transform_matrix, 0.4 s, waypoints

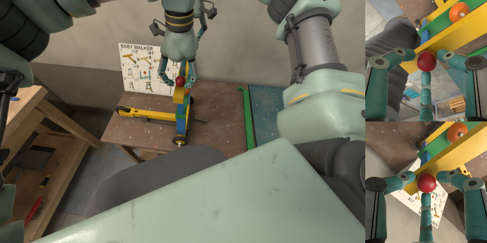R 582 -247 446, 0 0 -100, 12 99 0, 39, tips 0 -28 146, 24 14 146, -24 14 147. L 399 -141 444, 0 0 -100, 82 -57 0, 40, tips 0 28 147, 24 -14 147, -24 -14 147. Base. Camera 91 -27 742, 48 -19 -86, -37 -93 0
right matrix: -0.993 0.122 -0.001 0.582 0.122 0.993 0.000 -0.247 0.001 0.000 -1.000 0.446; gripper: 0.039; thumb: 0.000 -0.028 0.146; index: 0.024 0.014 0.146; middle: -0.024 0.014 0.147
left matrix: 0.566 0.824 -0.002 0.399 0.824 -0.566 0.003 -0.141 0.001 -0.003 -1.000 0.444; gripper: 0.040; thumb: 0.000 0.028 0.147; index: 0.024 -0.014 0.147; middle: -0.024 -0.014 0.147
base: 0.000 0.000 0.000

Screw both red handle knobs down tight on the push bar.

right matrix: -0.630 -0.777 -0.004 0.581 -0.777 0.630 -0.001 -0.246 0.003 0.002 -1.000 0.445; index: 0.023 0.013 0.146
left matrix: -0.324 0.946 -0.005 0.399 0.946 0.324 0.003 -0.141 0.004 -0.004 -1.000 0.445; index: 0.024 -0.014 0.146; middle: -0.024 -0.014 0.146
